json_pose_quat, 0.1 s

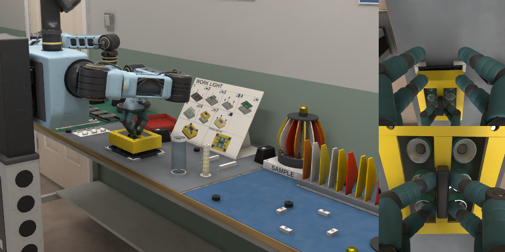R 379 12 90, -1 0 -100, -100 -2 1, 7, tips 19 -10 130, 19 13 131, -19 12 131, -19 -11 130. L 388 203 186, 0 0 -100, 100 -5 0, 34, tips 19 25 131, 19 -25 131, -19 -25 131, -19 25 131. Base. Camera -650 -1520 604, 63 74 -26, 77 -64 2
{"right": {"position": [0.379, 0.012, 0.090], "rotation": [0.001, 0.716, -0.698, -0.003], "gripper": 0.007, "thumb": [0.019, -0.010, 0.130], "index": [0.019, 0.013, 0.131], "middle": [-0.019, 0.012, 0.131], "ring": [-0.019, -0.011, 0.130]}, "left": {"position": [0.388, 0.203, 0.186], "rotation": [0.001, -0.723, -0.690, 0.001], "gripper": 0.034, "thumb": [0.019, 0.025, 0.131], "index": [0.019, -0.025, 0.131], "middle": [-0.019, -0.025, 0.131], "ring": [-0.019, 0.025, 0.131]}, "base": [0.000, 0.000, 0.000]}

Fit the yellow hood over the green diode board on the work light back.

{"right": {"position": [0.379, 0.013, 0.083], "gripper": 0.000, "thumb": [0.019, 0.018, 0.113], "index": [0.019, -0.030, 0.096], "middle": [-0.019, -0.029, 0.099], "ring": [-0.019, 0.029, 0.099]}, "left": {"rotation": [0.001, -0.723, -0.690, 0.000]}}
